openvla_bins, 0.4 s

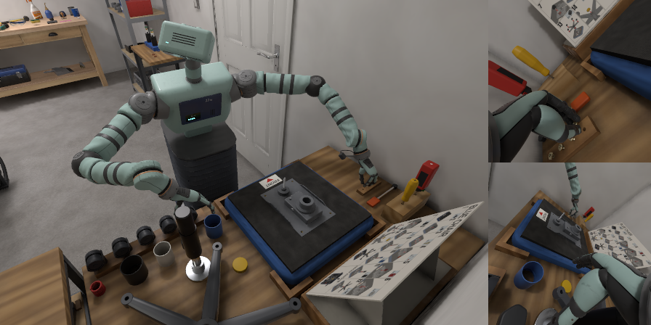R -164 157 834, 3 77 63, 100 -7 3, 81, tips 8 -16 101, 20 101 99, 3 104 102. L 514 88 1100, 4 77 64, -63 -48 62, 4, tips 13 -31 104, 21 -46 106, 6 -48 106. Base. Camera 839, -3 -77 -64

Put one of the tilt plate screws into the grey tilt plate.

128 128 128 128 128 128 255 128 128 128 128 128 128 128 128 128 84 110 90 130 128 127 0 128 128 128 128 128 128 128 128 128 128 128 128
